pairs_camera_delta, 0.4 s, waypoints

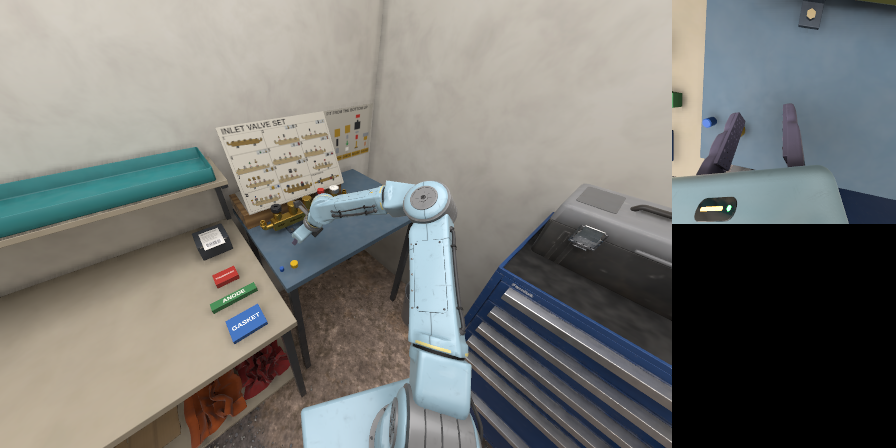R -124 39 865, -44 45 77, 54 -55 64, 47. Head -13 38. Camera 1465, 0 -78 -62

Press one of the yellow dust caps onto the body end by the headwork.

position x=-20 y=+67 z=-37 rotation rx=-4.1 ry=-7.0 rz=-9.8 | head pan=+0.0 tilt=-0.2
